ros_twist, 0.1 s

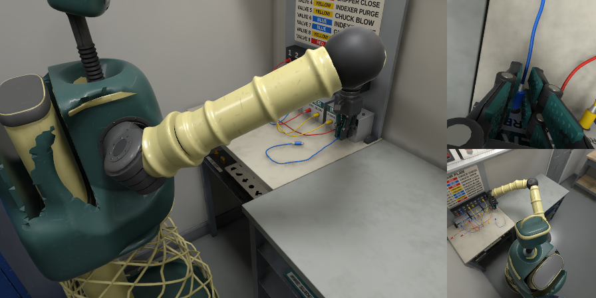R 803 -172 917, -1 0 -100, -1 100 0, 12. Base. Camera -24 -911 1585, 35 75 -56, 88 -47 -9

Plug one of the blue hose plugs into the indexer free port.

twist: {linear: {x: 0.013, y: -0.004, z: 0.000}, angular: {x: 0.00, y: 0.00, z: 0.00}}
gripper: {position: 0.000}
cmd_vel: {linear: {x: 0.000, y: 0.000}, angular: {z: 0.00}}
